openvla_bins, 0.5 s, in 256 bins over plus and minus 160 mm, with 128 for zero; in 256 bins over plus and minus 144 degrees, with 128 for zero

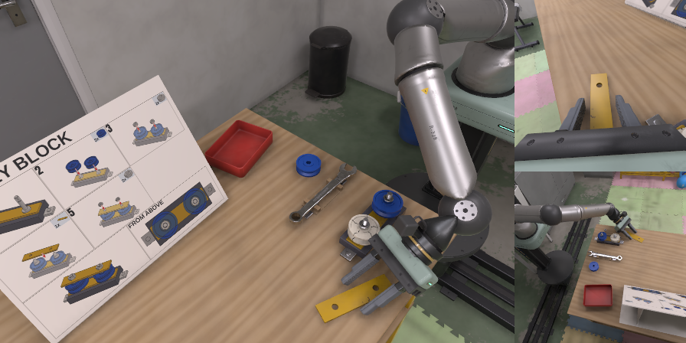R 178 214 676, -71 67 24, -39 -65 65, 50. Camera 662, -6 -69 -72

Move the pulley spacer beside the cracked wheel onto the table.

128 102 114 128 125 125 79
